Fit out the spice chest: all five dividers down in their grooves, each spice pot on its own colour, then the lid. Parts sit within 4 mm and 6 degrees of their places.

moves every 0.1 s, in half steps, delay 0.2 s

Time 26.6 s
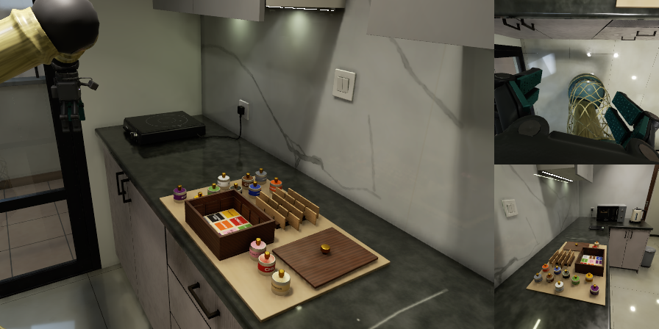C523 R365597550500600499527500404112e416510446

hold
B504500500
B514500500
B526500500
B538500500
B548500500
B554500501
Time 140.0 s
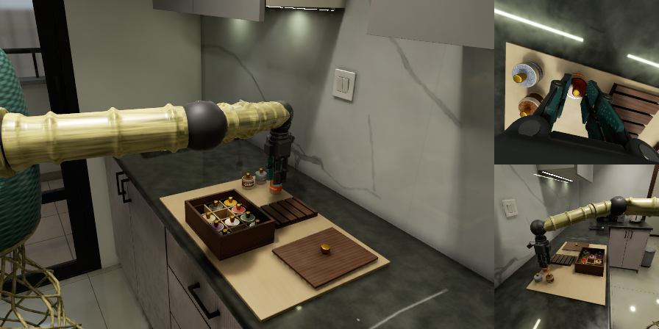C523 R529644567500600500553500415027e476564461

R500494500
R500472500
R498444499
R495414493
R489400485
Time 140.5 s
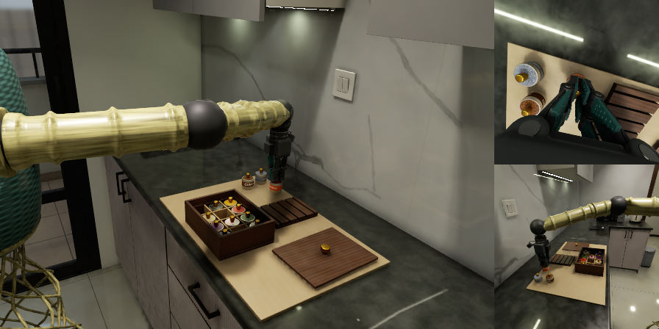C523 R529642567500600500553500415008e477563461

R471418460
R454448434
R444476415
R438492407
R436500406
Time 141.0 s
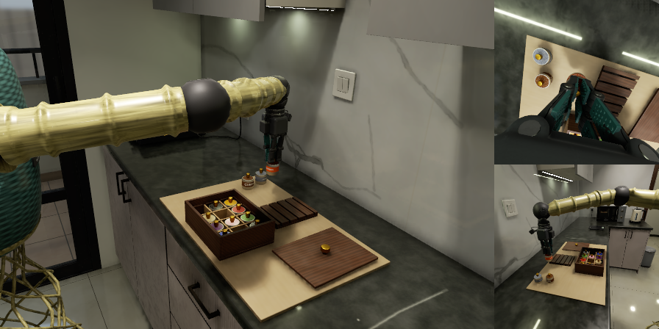C523 R523622559501600500553500415008e480549447

R435502407497500503500
R435502407
R436502406
R435502404
R436500406
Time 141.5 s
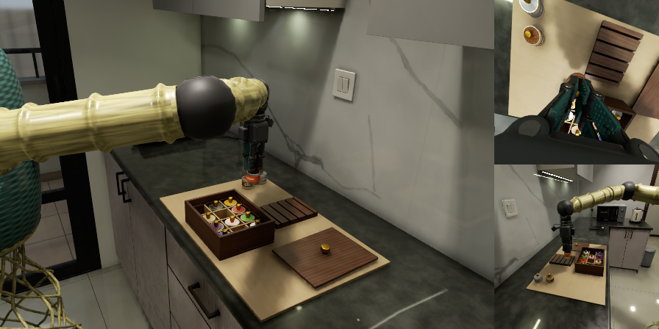C523 R506621534501600500553500415008e483543418

R438502410
R443506419497500503500
R459512444
R478514468
R490512487
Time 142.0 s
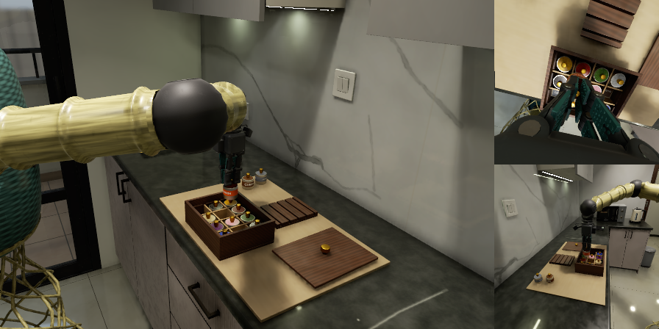C523 R489621510500600500553500415008e480539393

R497504497
hold
hold
hold
hold
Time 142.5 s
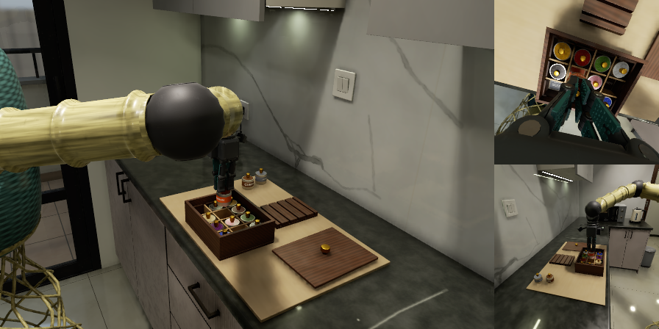C523 R486623506499600499553500415008e479540389

R499500502
R499502502
hold
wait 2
R500516500
R500534500e504522501
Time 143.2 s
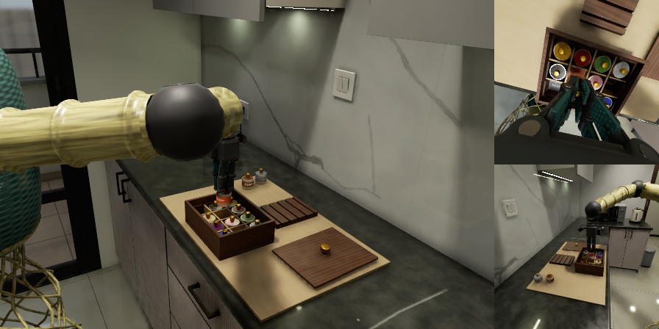C523 R486624506499600499553500415008e479540389

R500548500e506530502
R500554500e506530502
R497556500e506530505
R497552500
R500540500
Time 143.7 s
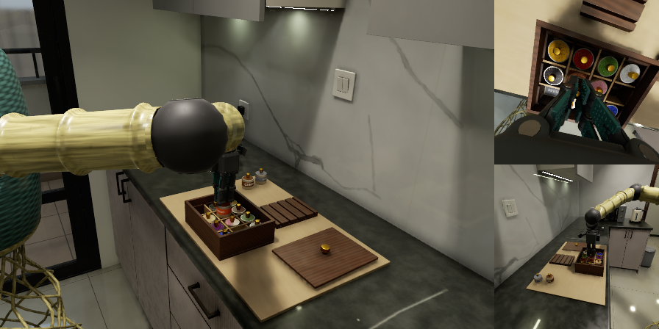C523 R486633506499600499553500415008e480545390

R500524500
hold
R497502500
hold
R499502502500500500500
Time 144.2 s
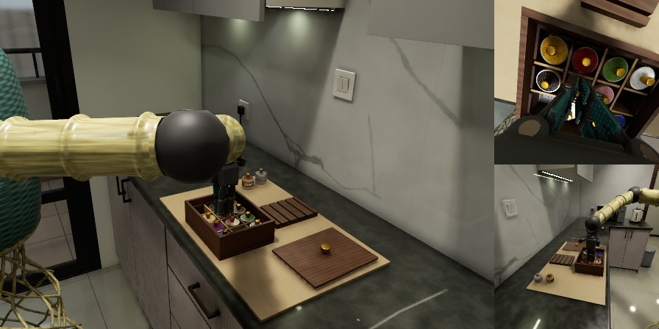C523 R486642506499600499553500415008e481550391

R500500500
hold
hold
hold
R499500502500500500510
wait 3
R500498500
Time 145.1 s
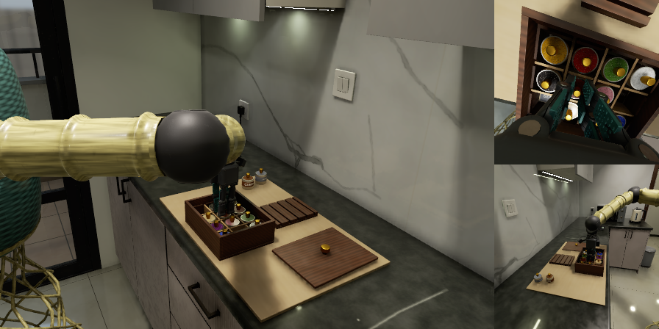C523 R486642506499600499553500415018e481550391

R500482500
R499464502
R503456515
R507460535
R515476563
R521490586500500500518
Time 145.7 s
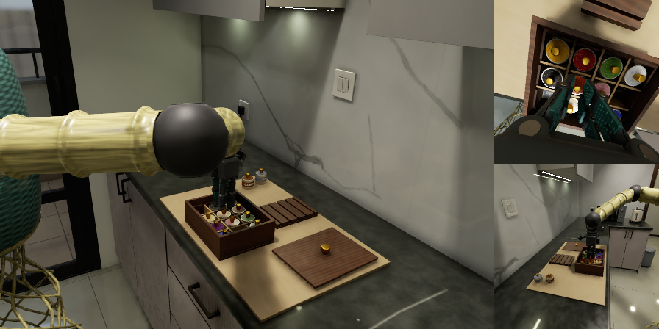C523 R486636507499600500553500415018e481547391

R523498599
R523498599e507516596
R523500599
R525500600
R525500600
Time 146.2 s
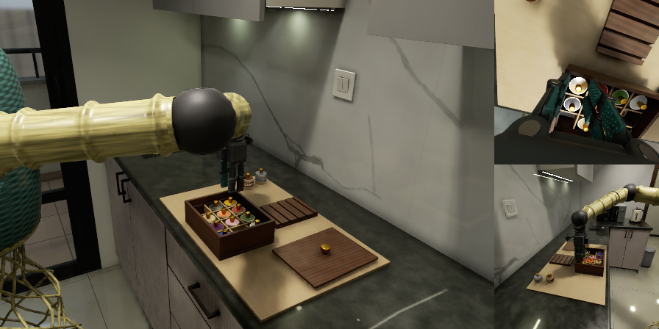C523 R492633529499600499553500415036e483547412

R523500599
R523500599
R526500599503500497500
R524504595
R521510586
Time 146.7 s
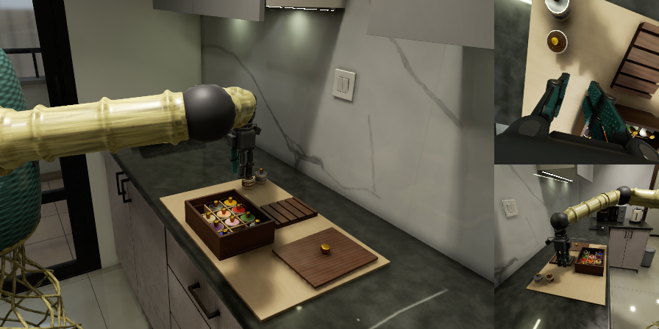C523 R499633556499600499553500415036e482550439

R514514560
R508516531
R503512508
hold
hold
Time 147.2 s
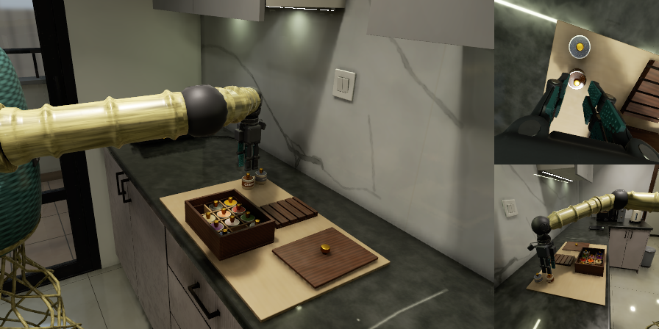C523 R504636574500600500553500415036e477555459

hold
R502514501500500500492
R502528501
R499534502
R499530502
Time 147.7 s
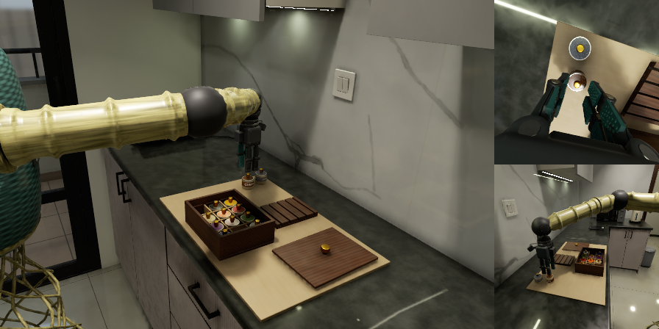C523 R504637575500600500553500415034e477556459

R500522500
R500512500
R500504500
hold
R500500500500500500472
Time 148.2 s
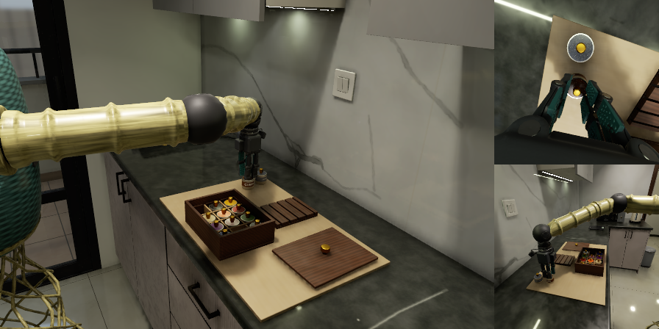C523 R504644575500600500553500415028e477560460

hold
hold
hold
R497494500
R497474500
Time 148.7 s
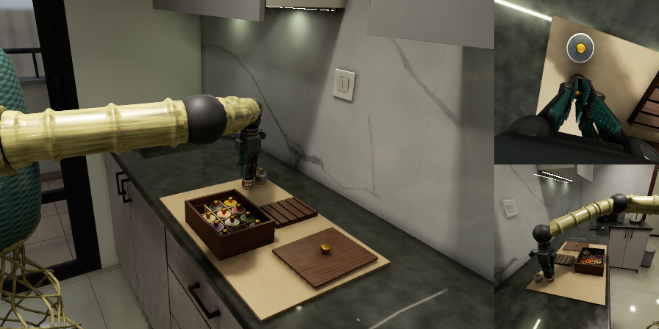C523 R504644575500600500553500415008e477560460

R500450500
R500422497
R499408489
R497416461
R497440429
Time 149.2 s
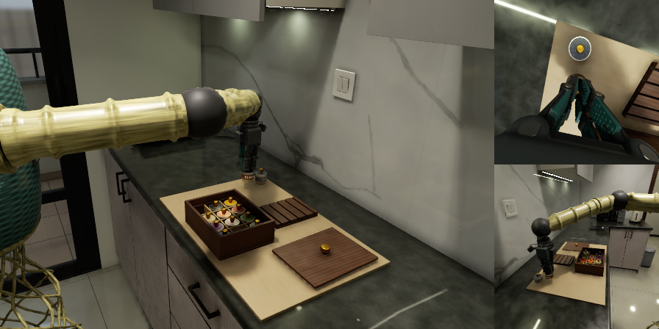C523 R504637575500600500553500415008e477555459

R499470407
R499490397
R496502394
R496502394
R497500392
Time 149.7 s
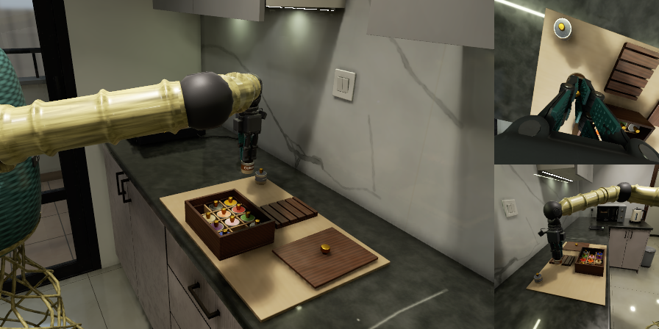C523 R503621556501600501553500415008e481545439

R496500391
R496502391
R496502394e495498398
R496502394e491500397
R497502392497500500500e488504400
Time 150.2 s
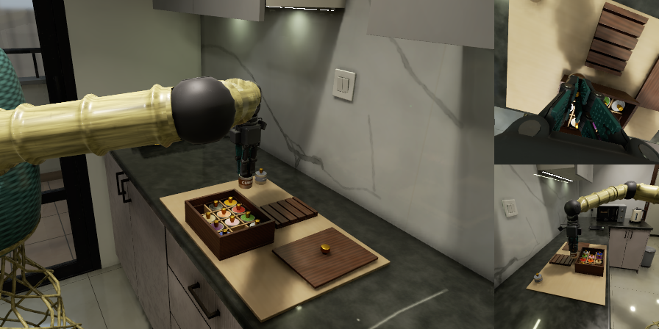C523 R502621527500600501553500415008e482542410

R497502392
R496502394
R495504398
R496506410
R498510438
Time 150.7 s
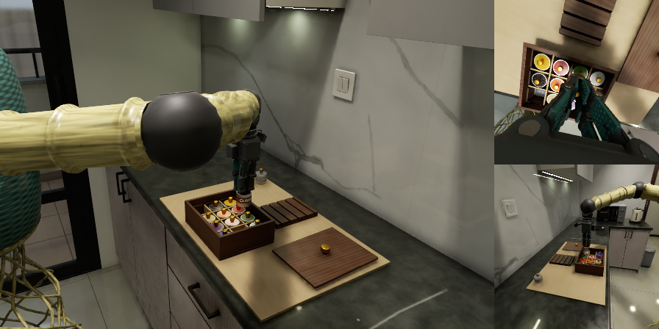C523 R501621501501600500553500415008e478542382

R500512466
R499508489
hold
hold
hold
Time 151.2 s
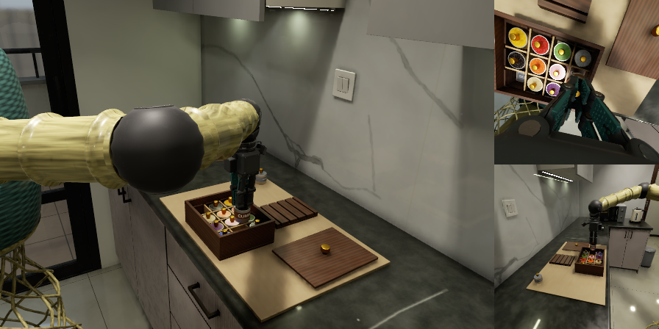C523 R500624484500600500553500415008e474543369

R500516500499500502500
R500536500
R500550500
R500554500e506532502
R498556499
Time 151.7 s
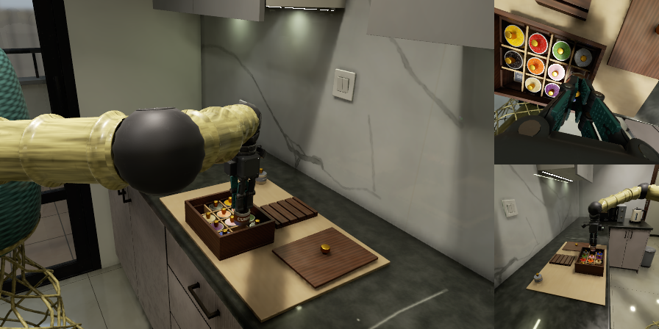C523 R500627484499600499553499415008e474544370

R500552500
R499538502
R499522502
R499510502
hold
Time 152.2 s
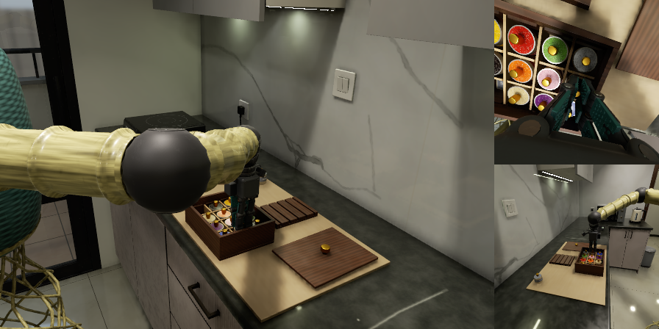C523 R500640484499600499553500415008e476551371

hold
hold
R498500499500500500510
hold
hold
hold
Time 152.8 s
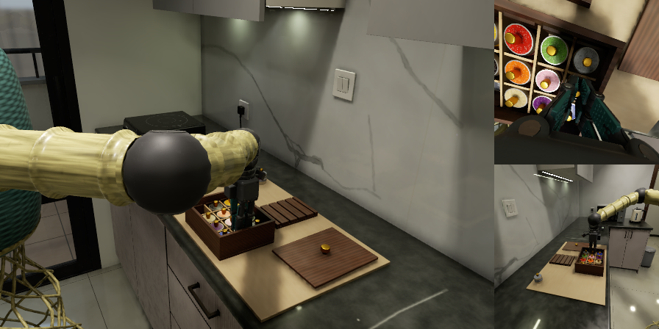C523 R500642484499600499553500415009e476552371

R499486502
R499464502
R503452515
R505458541
R508472570
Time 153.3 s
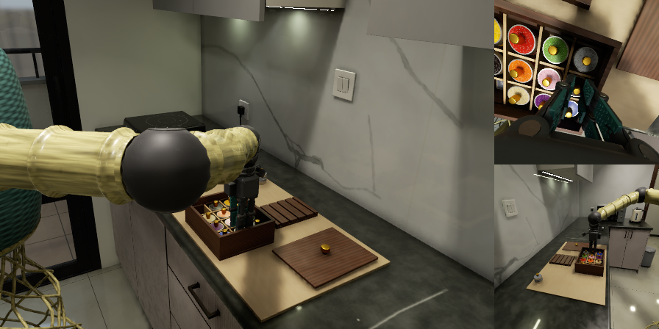C523 R500639484499600499553500415018e475550370

R514488594e525504585
R515498608500500500518e526510602
R516500611
R516498611
R516500611
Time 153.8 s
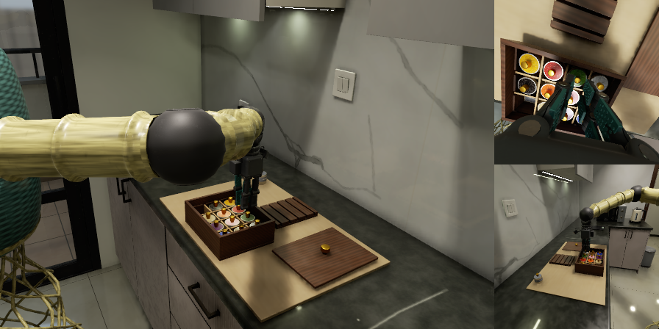C523 R502633500499600499553500415018e481548389

R516502611
R516500611
R516498611503500497500
R516498611
R516500611
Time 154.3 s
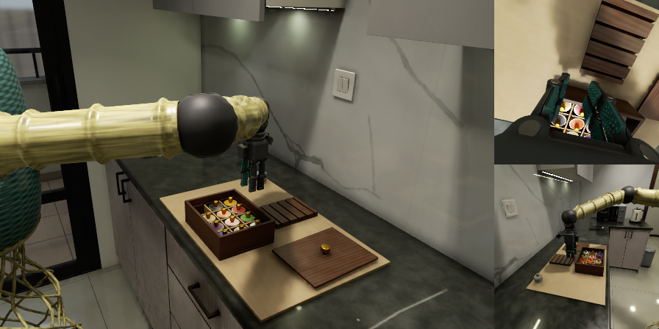C523 R508633533499600498553499415036e484550418

R517502609
R517502609
R517500609
R515502608
R515506602
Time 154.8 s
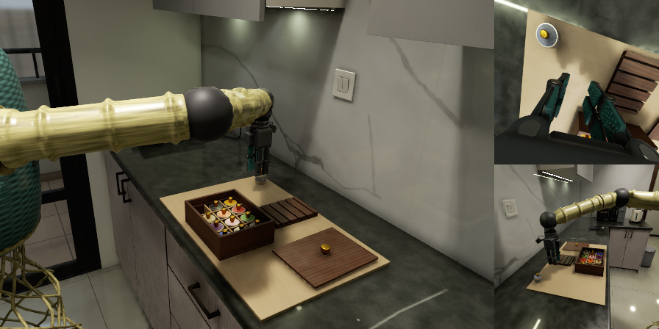C523 R512633559499600499553500415036e480554449

R512512581
R508518546
R506516518
R505508504
hold
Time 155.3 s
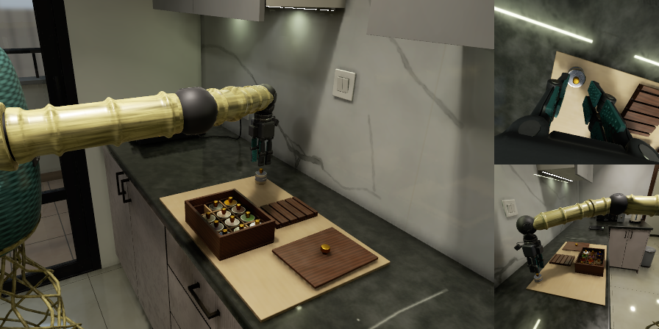C523 R516635586499600499553500415036e470560476

hold
hold
R500512500500500500492
R502526501
R500534503
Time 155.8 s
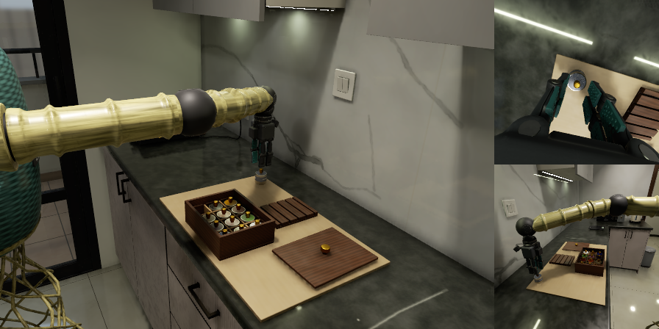C523 R516636586500600500553500415036e469561477

R499530502
R497522500
R500512500
R500504500
hold
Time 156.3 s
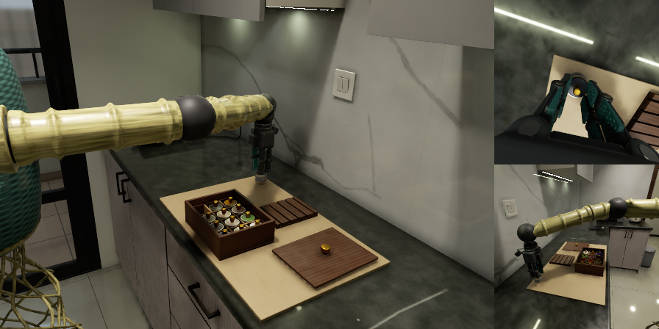C523 R516644587500600500553500415028e469565478

R500500500501500498472
hold
hold
hold
R498494499
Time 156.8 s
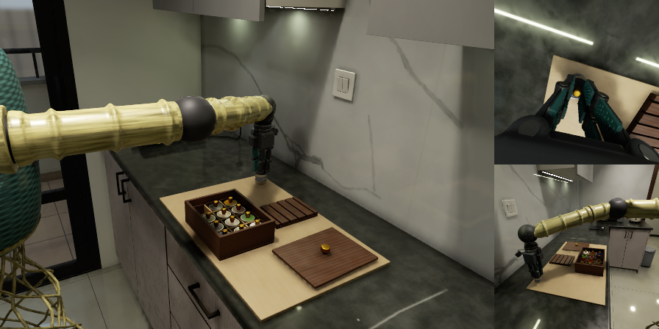C523 R516644587501600500553500415018e469566478

R498474499
R500450500
R498422499
R492408491
R479416466
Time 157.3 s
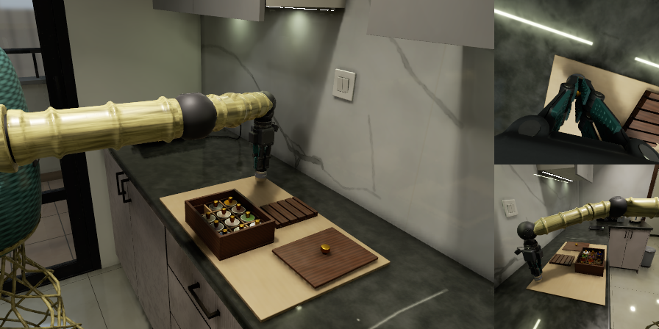C523 R516641586501600500553500415008e469563477

R464440440500500503500
R454468421
R448488413
R445500411
R443500409
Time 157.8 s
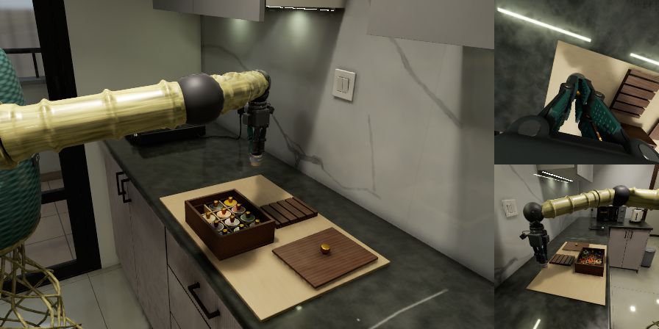C523 R509621575501600501553500415008e476549460

R443502409
R443502409
R443502409497500503500
R443500409
R443502409e505496412
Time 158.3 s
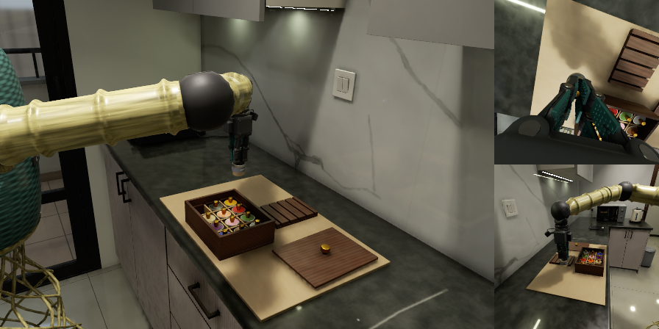C523 R494621551501600501553500415008e482543433

R445502411
R446502409
R445500411
R447504415
R452506424
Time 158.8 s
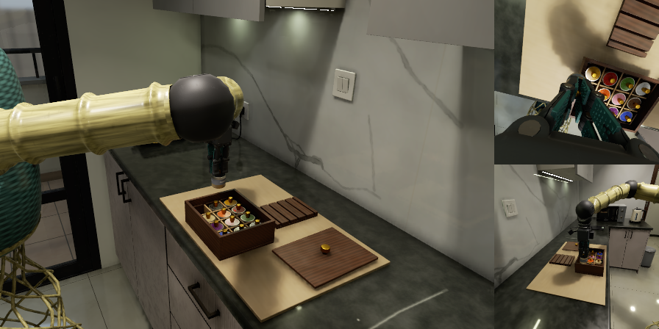C523 R479621527500600500553500415008e482540409

R466510447
R482514472
R492510491
R497504497
hold
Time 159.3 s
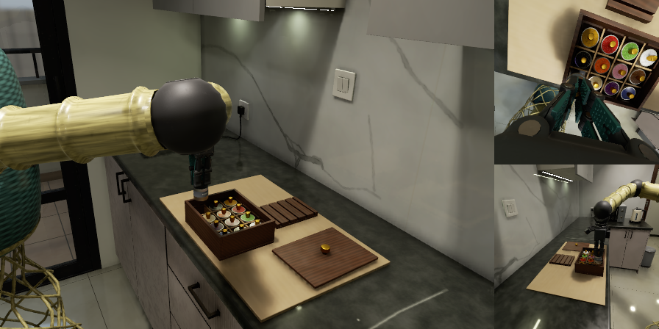C523 R469623510500600500553500415008e480539393

hold
R500518500
R502536501
R500550500498500499500e506530508
R500554500
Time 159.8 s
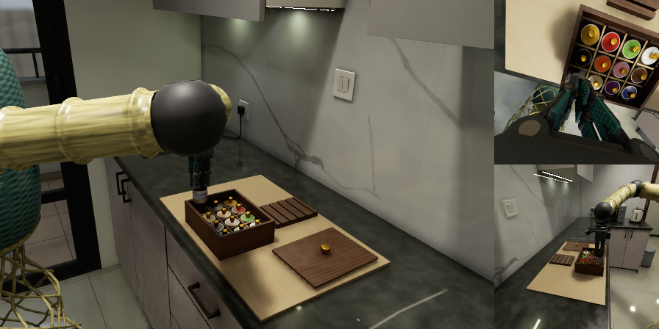C523 R468625510499600500553500415008e480540393

R497556500
R499550502
R499540502
R500524500
R498510499
